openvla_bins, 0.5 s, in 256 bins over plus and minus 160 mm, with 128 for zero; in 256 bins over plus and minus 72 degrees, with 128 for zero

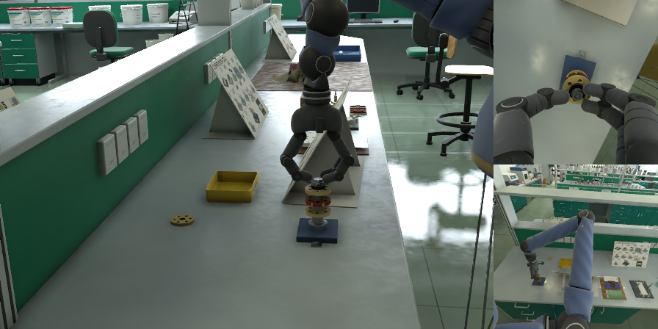R 155 37 1411, 3 96 29, 100 -4 2, 19, tips 0 -21 158, 15 20 160, -15 20 160. Camera 590, -3 -95 -30

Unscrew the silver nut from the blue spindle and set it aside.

129 127 130 131 215 155 32 128 128 128 128 128 128 128 128 128
